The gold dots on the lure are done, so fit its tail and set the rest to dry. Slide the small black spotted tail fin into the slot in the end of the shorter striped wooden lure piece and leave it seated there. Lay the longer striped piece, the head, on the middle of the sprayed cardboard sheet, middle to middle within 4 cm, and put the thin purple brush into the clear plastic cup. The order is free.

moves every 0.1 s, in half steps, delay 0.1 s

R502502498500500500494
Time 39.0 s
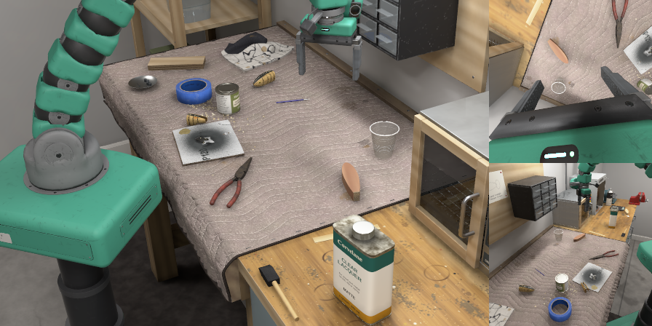C531 R535671617499600500407499536110e482585605

R487512509500510500500
R465528524500528500484
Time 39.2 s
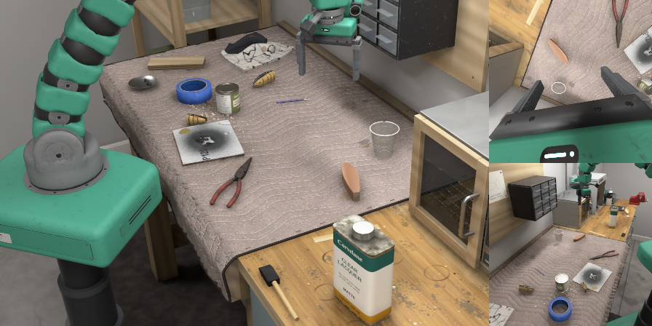C531 R534672618499600500408499539104e481585606

R445544540500546500500
R428558551500558500491
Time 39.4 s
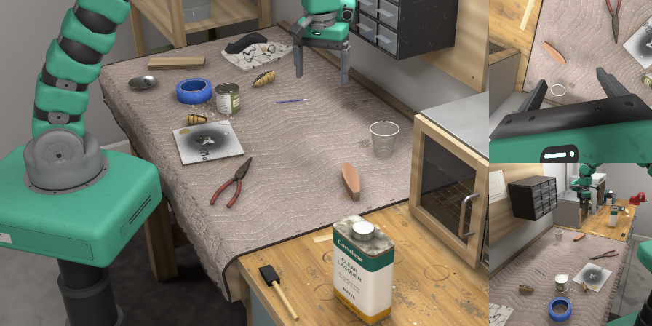C531 R528676622499600499416500554094e478584609

R422562556502564500500
R418562556502566500490
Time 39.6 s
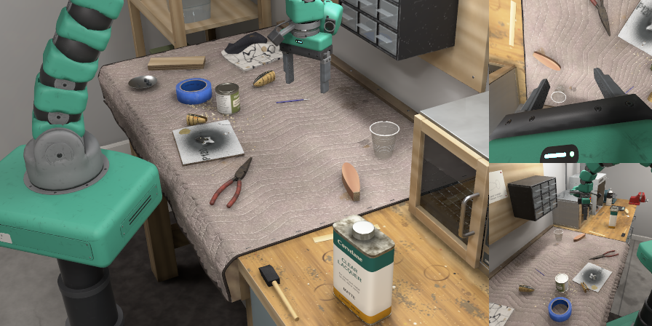C531 R519683629500600500431500572085e472585614

R418566556500566502500
R416566557500566502491
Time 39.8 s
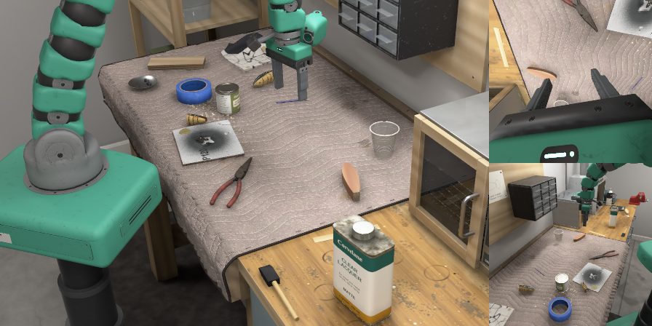C531 R509691634500600499451501587075e467587622

R419564558502566500500
R418562556502566500490
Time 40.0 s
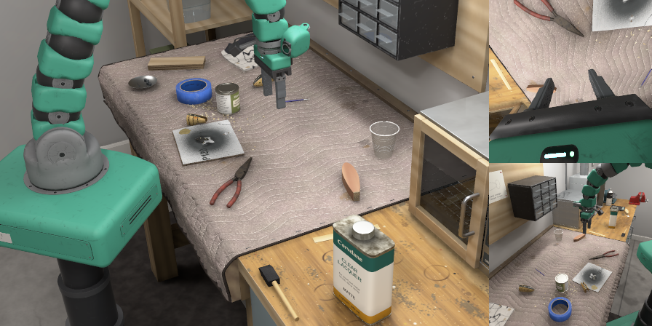C531 R502696639500600499469501595066e464588625

R418564556502566502500
R417564558502566502491
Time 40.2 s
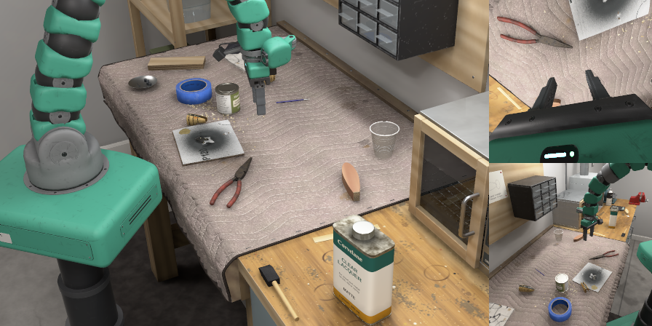C531 R491705647500600500500500600056e456593637

R416566555500566502500e427538583
R417564558500566500490e423542584
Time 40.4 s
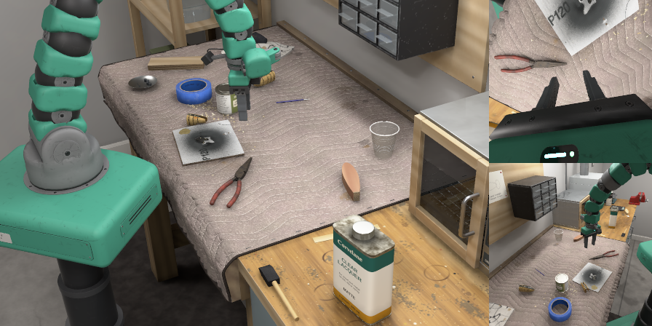C531 R482712653500600500525500597047e450597645

R416566557502566502500
R419566558502566502500
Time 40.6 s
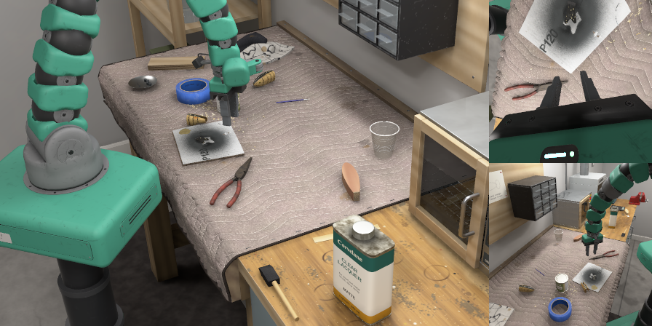C531 R475718658501600499543500590037e446600649

R426558551502560502500
R439550540500550500500
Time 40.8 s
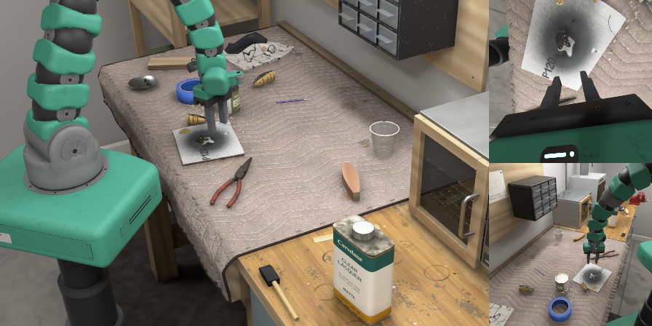C531 R466725664500600500564500577037e441605657

R463534524500532502500
R485514510
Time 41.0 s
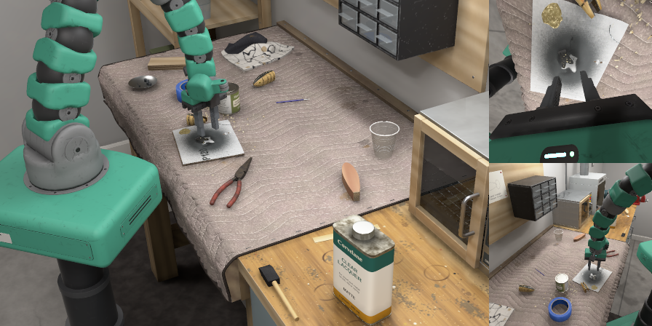C531 R460730668501600499576500565037e435609662

hold
hold
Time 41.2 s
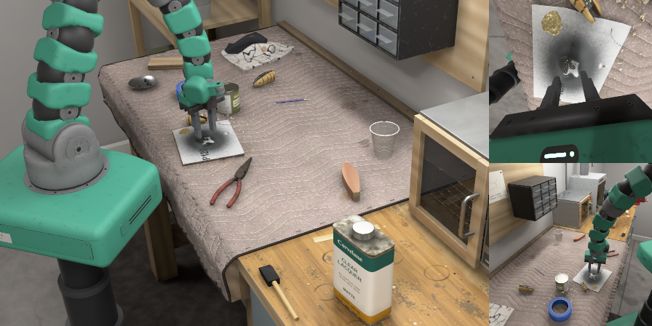C531 R459731668500600499578500563037e435611664

hold
hold
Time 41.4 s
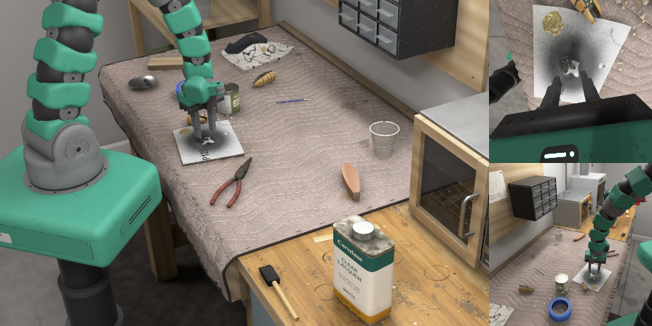C531 R459731669500600500577500563037e435611664

hold
hold
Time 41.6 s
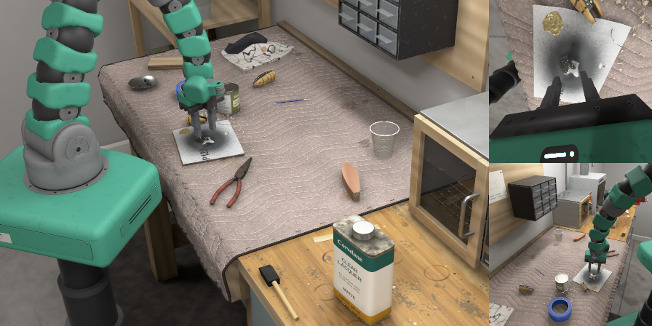C531 R459731669500600500577500563037e435611664

hold
R500512500500514500500
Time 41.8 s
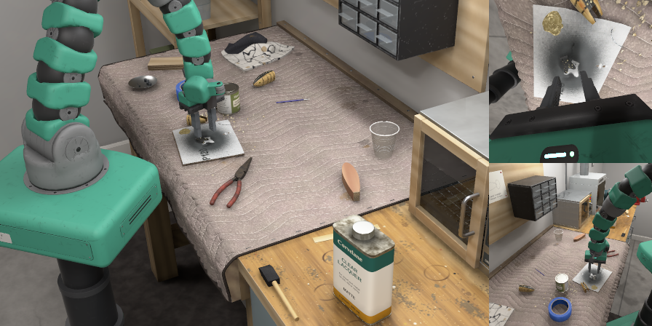C531 R459731669500600500577500563037e435611664

R498524502500528500500
R496530502500532500500
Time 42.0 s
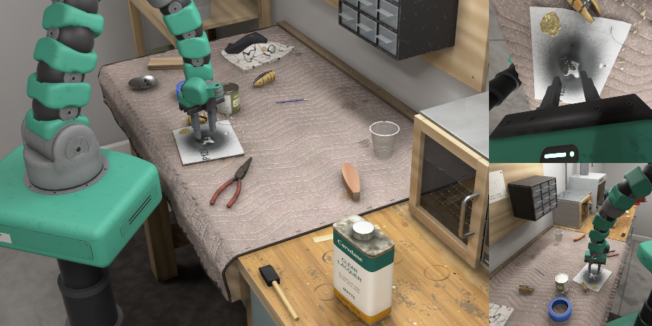C531 R458733669500600499583501555037e435613665

R498528500502528500500
R500522500502516500500
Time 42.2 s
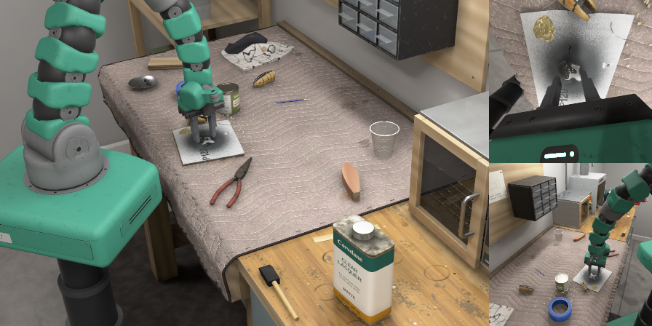C531 R458736669500600500589500546037e436615666

R502512498500506500500
R500506500
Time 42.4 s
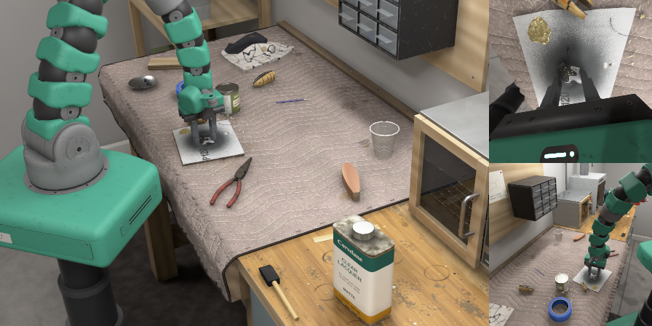C531 R458738669500600500590500543037e437616666

R502504500500500500493
hold
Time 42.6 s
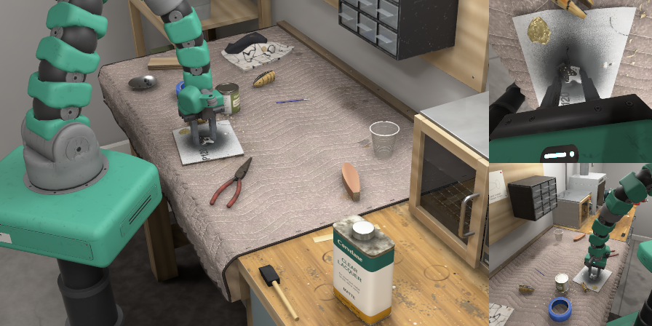C531 R458738669499600500590501543037e437616666

hold
R502504500500500498493
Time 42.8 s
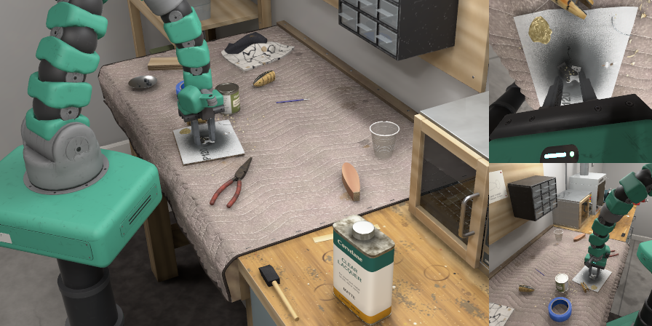C531 R458738669500600500590501543030e437616666

hold
R500504500502500500493
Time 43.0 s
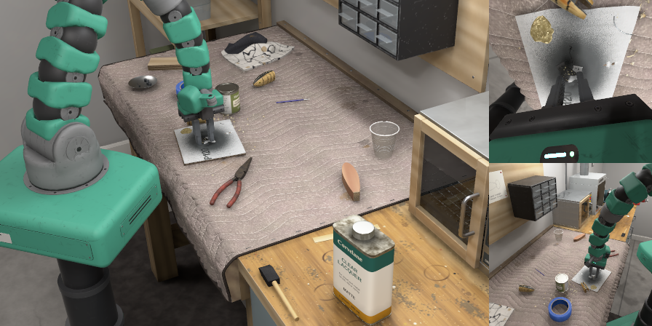C531 R458738669500600499590500543024e436616667

hold
hold
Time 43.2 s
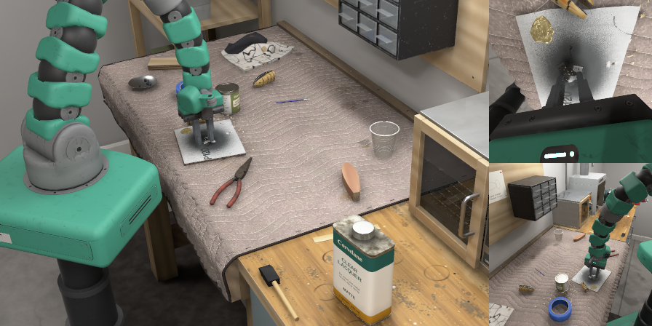C531 R458738669500600500590500543024e436616666

hold
hold
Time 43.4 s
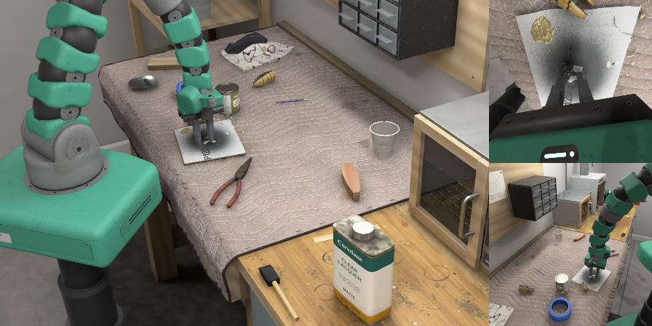C531 R458738669500600500590500543024e437616666

R504482500
R507458509500506500500
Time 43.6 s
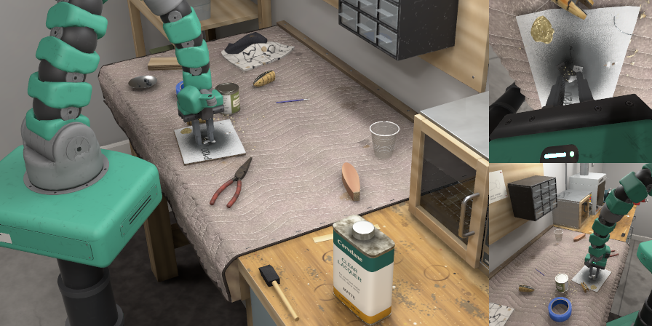C531 R458736669500600500590500543024e436615666

R522438535500522500500
R538430562500538502500
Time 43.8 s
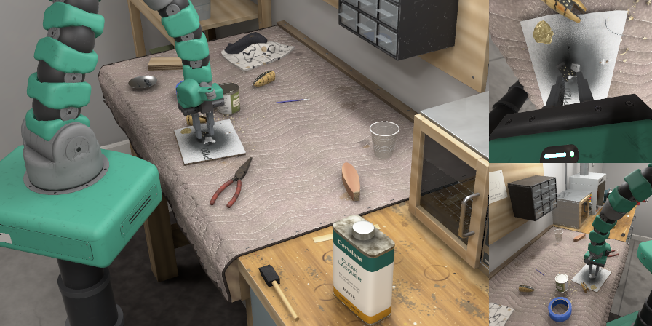C531 R460729673501600500593499536024e430612667

R548440577502548502500
R553458586504550502500
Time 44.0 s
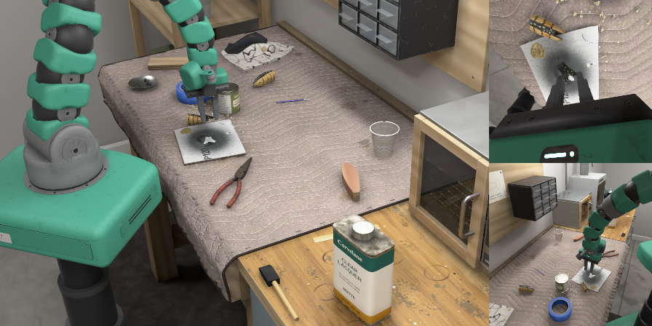C531 R464722681501600499598500519024e426612669

R556468594504552502500
R556472596504552500500
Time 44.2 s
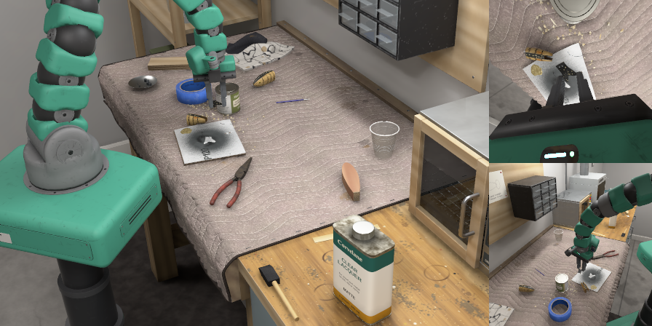C531 R470719691500600497600500500024e430614671

R551486584506546501500
R545504567506538501500
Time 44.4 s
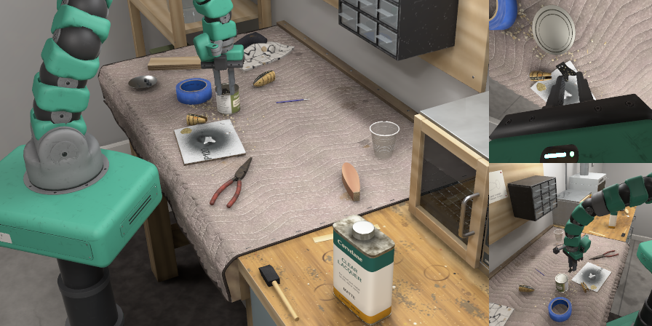C531 R475717701501600498598499482024e438616671

R528510537506522501500
R511504513506508501500
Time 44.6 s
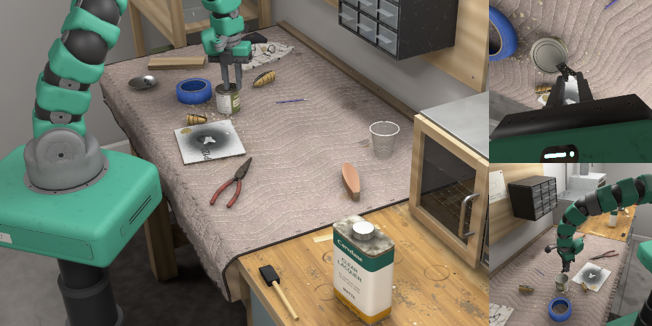C531 R479718706500600499596500473024e444618671

Re498470520
hold
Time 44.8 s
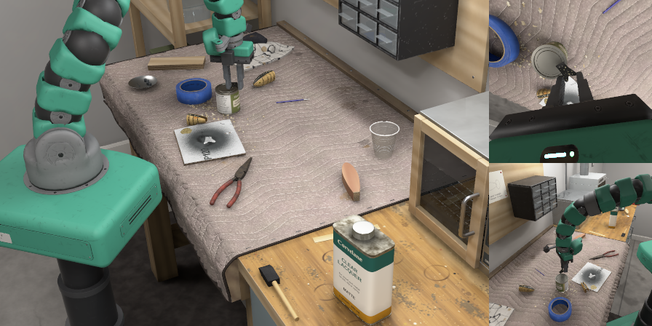C531 R479717706500600502596500472024e445616672

hold
hold
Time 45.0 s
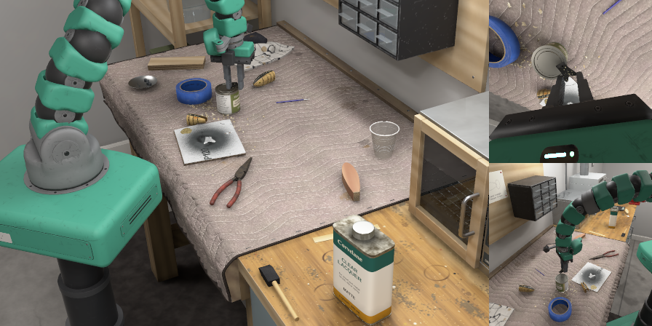C531 R479718706500600500596500472024e445615673

R504506500500502500500
R504516502
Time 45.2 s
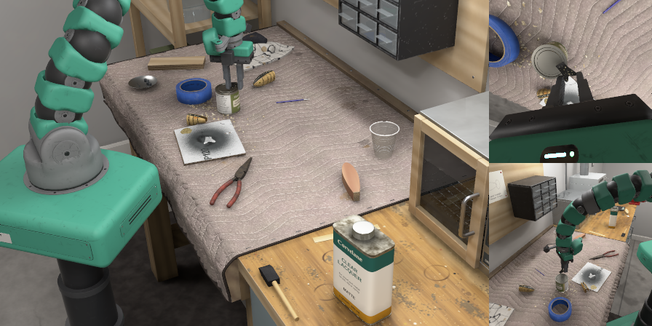C531 R479718706500600500596500472024e445615673

R504518504502504500500
R504516504502504500512
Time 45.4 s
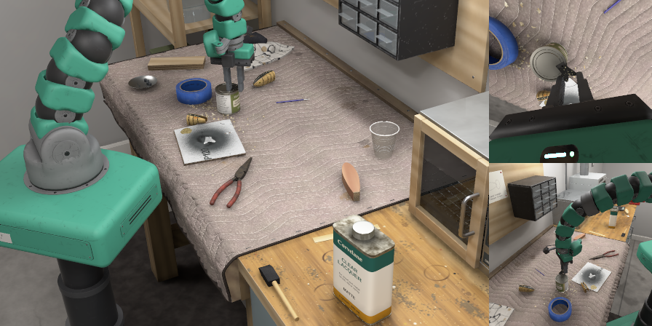C531 R479720706500600500596500471024e446616673

hold
hold
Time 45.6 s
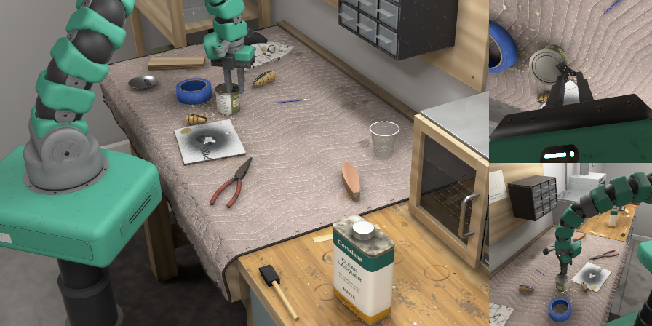C531 R479722707500600501595500470036e447618674

hold
hold
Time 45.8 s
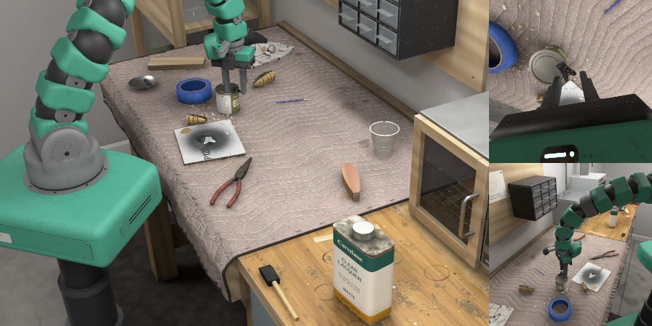C531 R479722707500600501595500470036e447617674

hold
R502484498503500506500
R504470498506502515494
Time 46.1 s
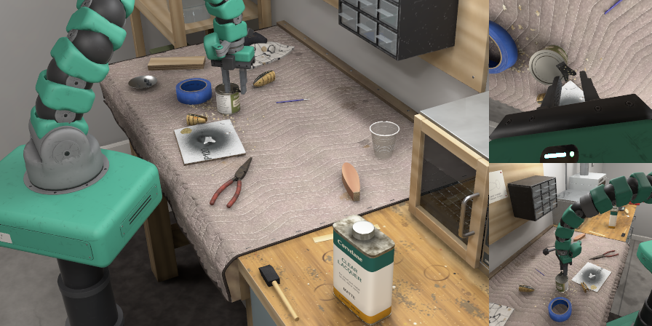C531 R479721707499600501595501470036e448616673

R508466497513506532500
R510474499521506546496
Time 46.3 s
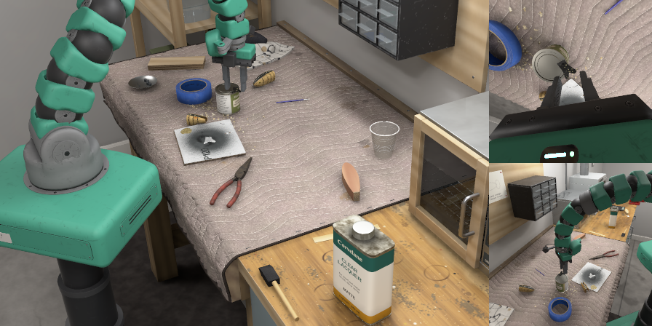C531 R479717707492600504595509469030e454614670

R512482497525506553500
R508488497524508555500
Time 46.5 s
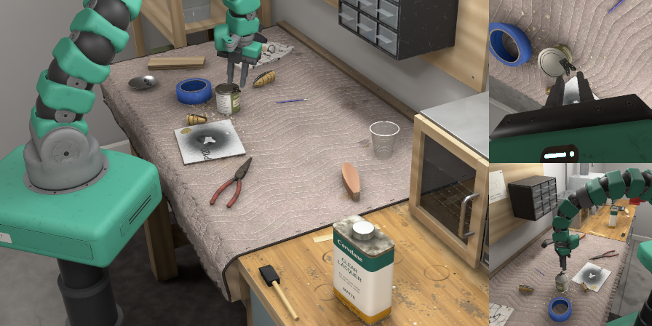C531 R480715707474596513590529468025e468615664

R510494497522508557500
R512502497522506557496
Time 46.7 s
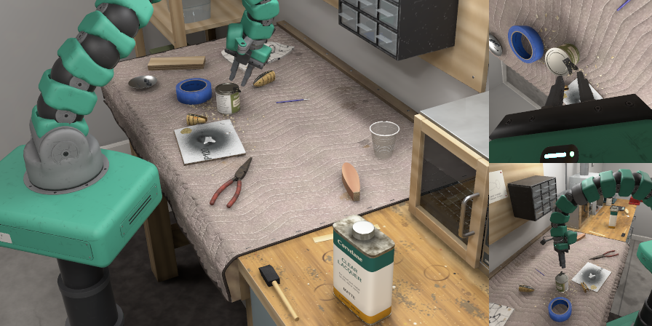C531 R481713707456587522582548468025e481620658

R514506497524506557500
R513508495522506557500
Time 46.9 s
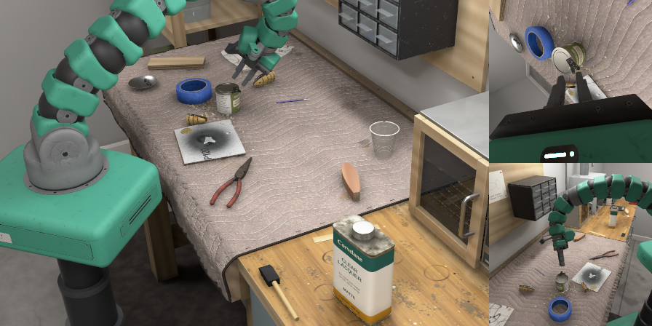C531 R483713707440575529569566471021e492630652

R511508495519504550500
R510508497514502538500
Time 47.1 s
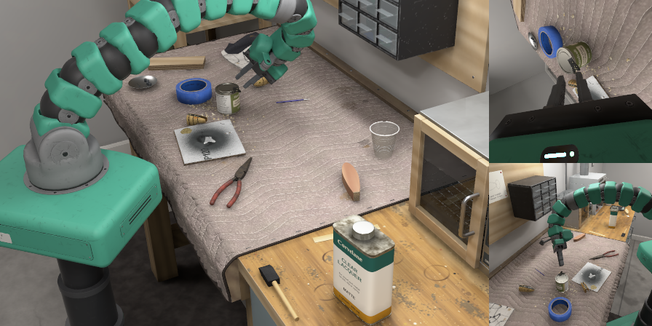C531 R484714706428559535554581475021e501641648

R506506499508502521500
R502504498
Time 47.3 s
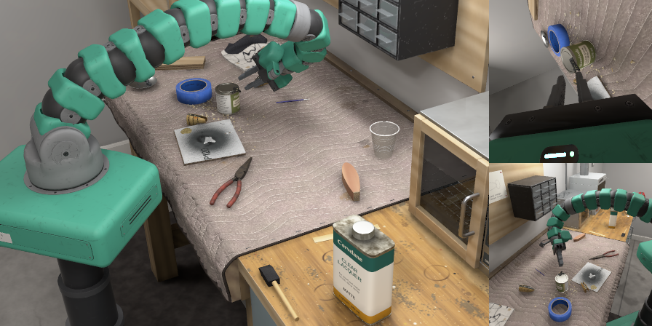C531 R485715706422549538544587478021e504647646

hold
R500500498502500502500
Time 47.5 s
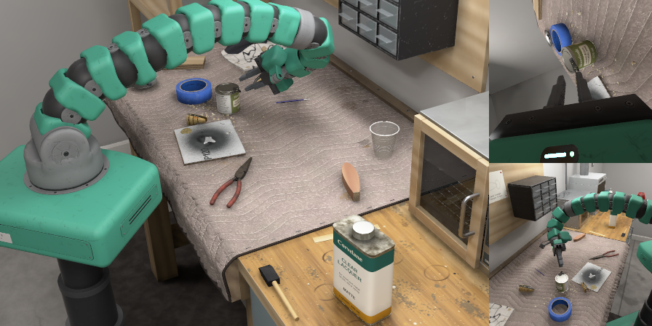C531 R485715706421548539543588479021e504648646

R502502500
R500508502505500509500
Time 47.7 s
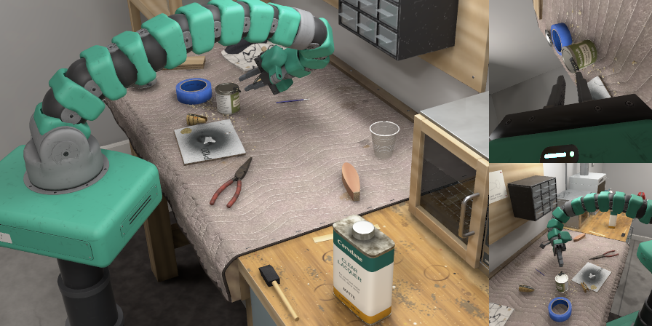C531 R485715706421547539542588479021e505648646

R496514502508500517500
R490522503511500525500e513564493
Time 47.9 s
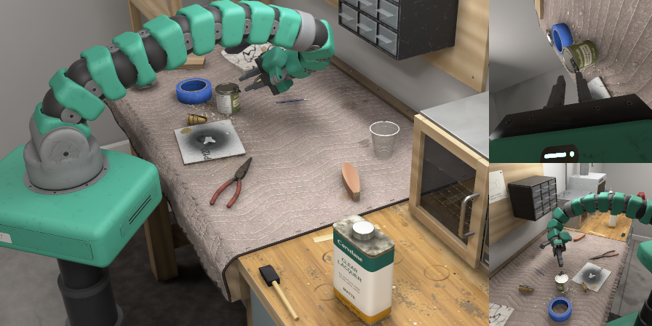C531 R485716706419543540539590481021e506653645

R485524506513500528500
R487518507510500519500
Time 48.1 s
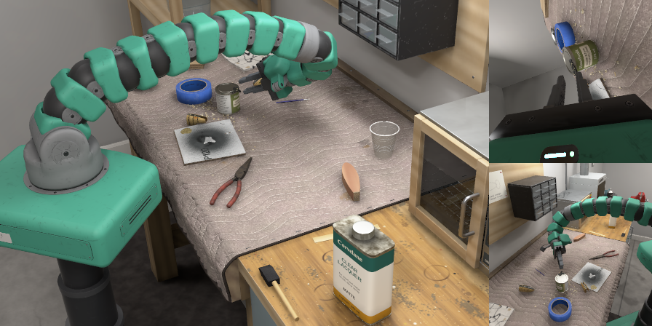C531 R483718707415533541530594485021e508663644

R485508508505500511500
R487500505
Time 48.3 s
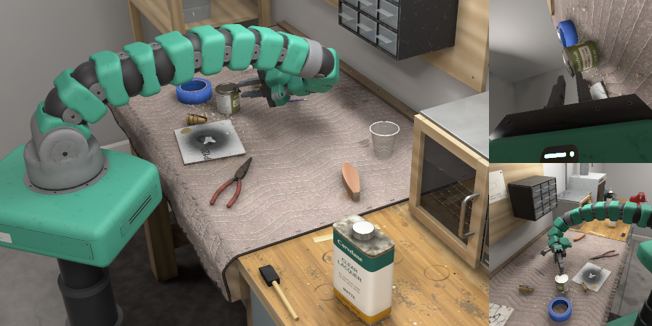C531 R482720707414528542525596488021e509665644

R492500503
R496500504
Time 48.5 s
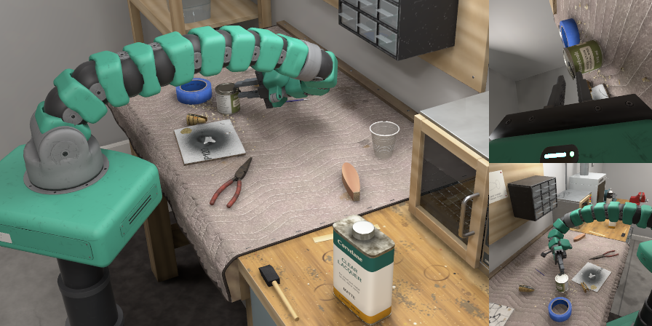C531 R480720708413526542523597488021e508666645

hold
R504500498500500500495
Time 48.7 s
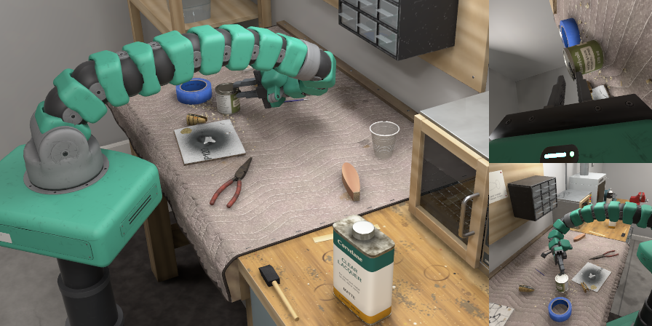C531 R479720709413526542523597488021e508666645

hold
hold
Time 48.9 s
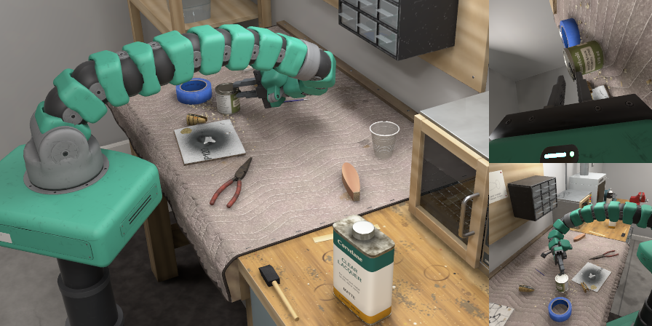C531 R479720708413526542523597488016e508666645

R502498500500500500495
hold
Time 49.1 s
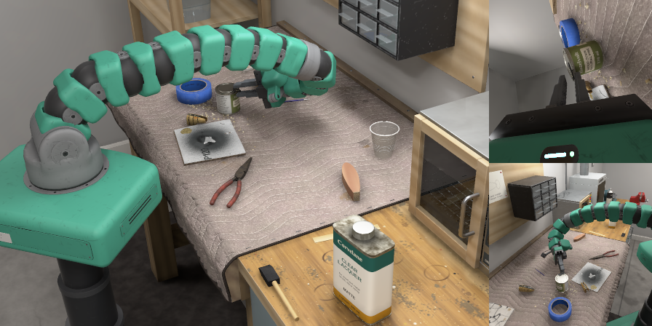C531 R479720708413526542523597488011e508666645

R500500500500500500497
hold
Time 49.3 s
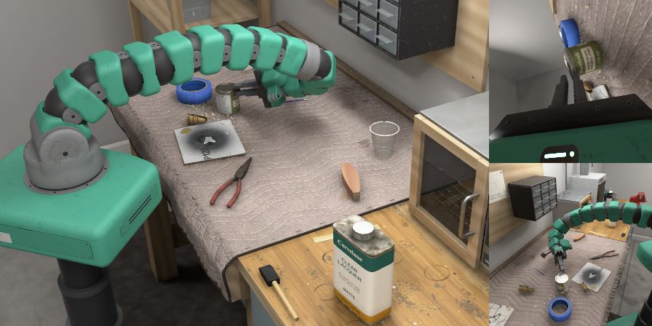C531 R479720708413526542523597488007e508665645

R502500498502500500497
hold
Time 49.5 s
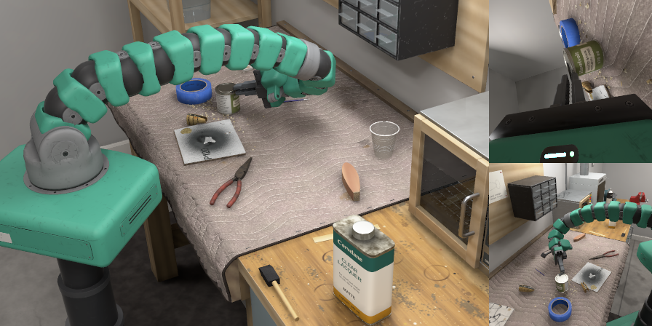C531 R479720709413526542523597488001e508665645

hold
hold
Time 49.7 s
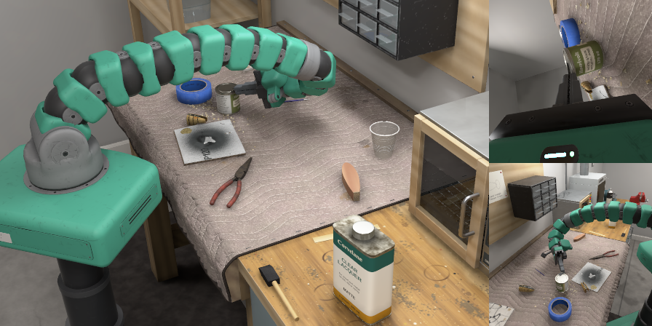C531 R479720708413526542523597489001e508666645

R502498500500500500497
hold
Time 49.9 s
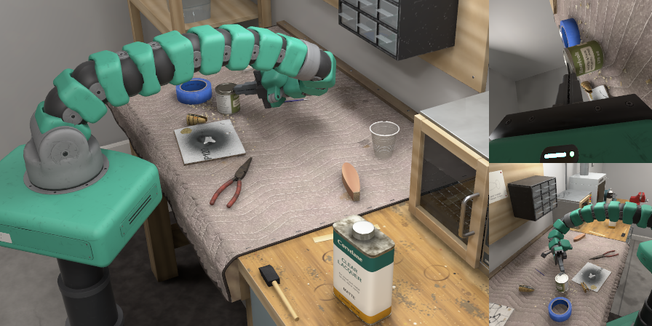C531 R479720708413526542523597489001e508665645

hold
hold
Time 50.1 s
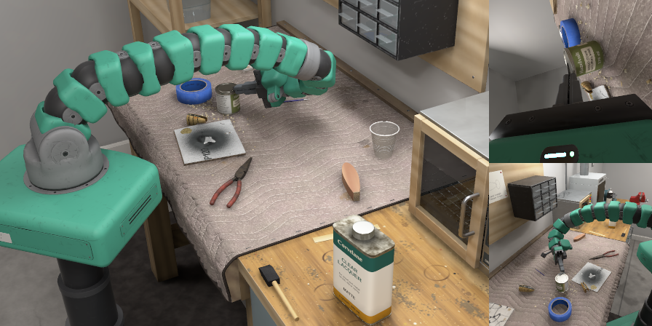C531 R479720709413526542523597489001e508665645

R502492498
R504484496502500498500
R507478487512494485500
